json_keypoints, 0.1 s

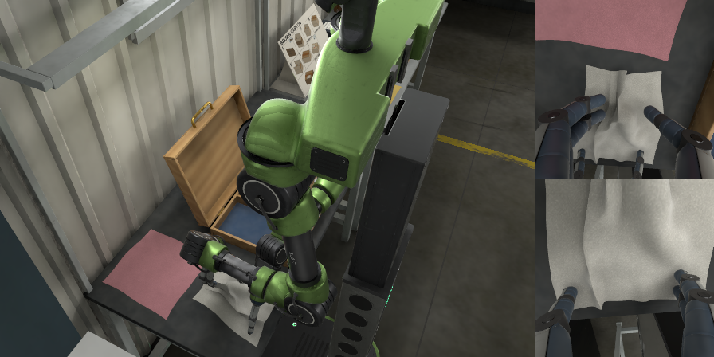R 157 152 15, 0 0 -100, 0 -100 0, 126, tips 0 -75 145, 12 74 147, -12 74 147. L 325 134 76, 0 0 -100, 0 -100 0, 52, tips 0 35 145, 12 -34 146, -12 -34 146. Base. Camera -185 785 1357, 31 -61 -73, -89 -45 0
{"right": {"points": [156.7, 152.1, 135.5, 156.8, 225.2, 15.5, 156.3, 79.1, 15.5], "thumb": [0.0, -75.1, 145.5], "index": [11.5, 74.2, 146.7], "middle": [-11.5, 73.9, 146.6]}, "left": {"points": [325.2, 133.4, 196.5, 325.5, 97.7, 76.5, 325.2, 169.3, 76.5], "thumb": [0.0, 34.9, 145.4], "index": [11.5, -34.0, 146.3], "middle": [-11.5, -33.6, 146.4]}, "base": [0.0, 0.0, 0.000]}

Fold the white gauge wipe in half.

{"right": {"points": [156.3, 151.1, 132.1, 156.4, 219.5, 12.0, 156.1, 82.2, 12.2], "thumb": [0.0, -71.7, 147.0], "index": [11.5, 74.0, 146.9], "middle": [-11.5, 68.9, 148.4]}, "left": {"points": [325.7, 131.5, 196.1, 326.0, 95.6, 76.1, 325.7, 167.5, 76.2], "thumb": [0.0, 34.7, 145.6], "index": [11.5, -34.6, 146.3], "middle": [-11.5, -34.4, 146.8]}, "base": [0.0, -0.2, 0.000]}
